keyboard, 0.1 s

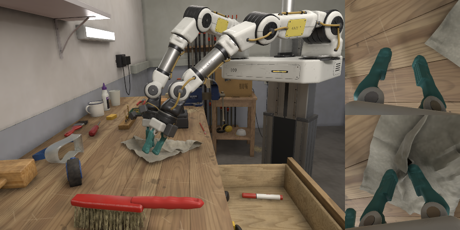R -99 329 856, -11 97 -21, 22 24 95, 16. L -78 290 707, -47 87 -17, 55 44 71, 32. Camera 1238, -1 25 97, 100 5 0

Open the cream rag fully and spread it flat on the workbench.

R> r2
